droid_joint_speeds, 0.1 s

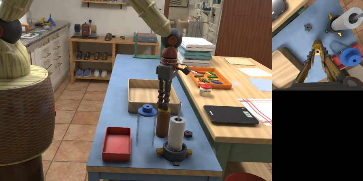R joints 19 31 30 74 0 45 -151, 656 -211 154, 0 0 -100, -74 -67 0, 19. Torso joints 302. Base. Camera 241 -1096 597, 28 88 -37, 96 -28 5

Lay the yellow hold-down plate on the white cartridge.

[0.01, -0.06, -0.04, 0.01, 0.00, 0.09, -0.01, 0.93, 0.000, 0.000, 0.000, 0.00]
